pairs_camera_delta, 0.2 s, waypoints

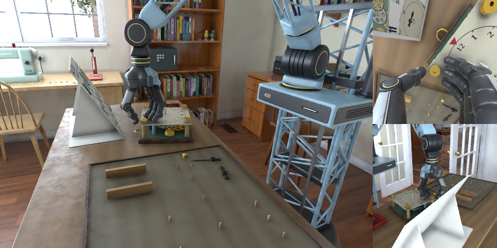R -152 -27 841, -2 93 37, 79 -21 57, 38, tips 0 -32 176, 30 28 178, 0 29 178, -30 28 178. Base. Camera 396, 2 -93 -38

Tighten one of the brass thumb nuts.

position x=+0 y=-5 z=-2 rotation rx=+1.0 ry=-30.4 rz=-12.4 grip=+1 thumb thumb_x=+0 thumb_y=+0 thumb_z=+0 index index_x=+0 index_y=+1 index_z=+0 middle middle_x=+0 middle_y=+1 middle_z=+0 ring ring_x=+0 ring_y=+0 ring_z=+0 | base forward=+0 left=+0 turn_left=+0.0
